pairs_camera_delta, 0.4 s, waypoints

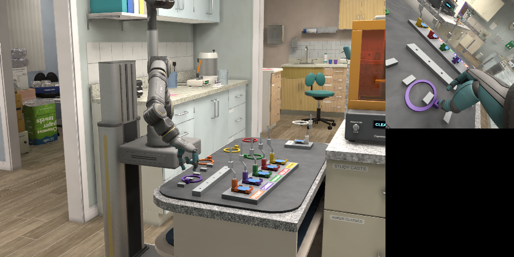R -13 134 1471, 6 95 31, 93 6 -37, 15, tips 13 20 104, 13 59 105, 5 37 62. Base. Camera 481, -1 -98 -19

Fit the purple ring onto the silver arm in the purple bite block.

position x=-8 y=+12 z=-3 rotation rx=+1.7 ry=-0.9 rz=-0.7 thumb thumb_x=+0 thumb_y=-1 thumb_z=+0 index index_x=+0 index_y=+0 index_z=+0 middle middle_x=+0 middle_y=+0 middle_z=+1 | base forward=+0 left=+0 turn_left=+0.0
